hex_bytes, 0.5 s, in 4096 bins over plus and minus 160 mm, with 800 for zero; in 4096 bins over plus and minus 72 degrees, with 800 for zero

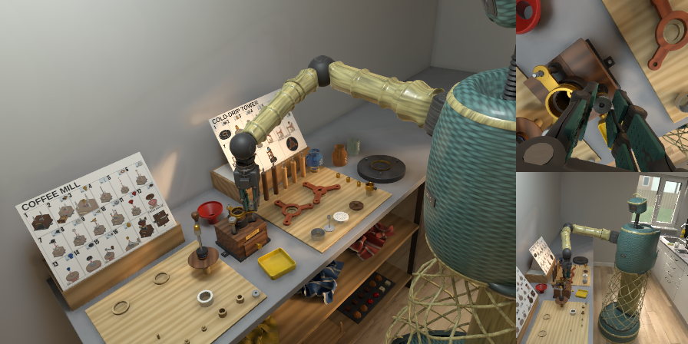R -112 798 1093, 0 100 1, 99 0 -16, 23. Base. Camera 968, -6 52 85, 99 11 0

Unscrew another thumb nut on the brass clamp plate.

7FF8087F380580A232D10800800800
